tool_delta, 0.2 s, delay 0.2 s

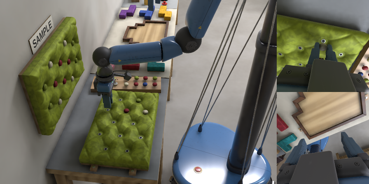R 67 668 1594, 0 100 0, 40 0 92, 94. L -151 810 938, 0 100 0, 14 0 99, 20. Base. Camera 886, -2 63 78, 100 3 0

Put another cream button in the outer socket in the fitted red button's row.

R500500500 L500502512500499500480 B500500500
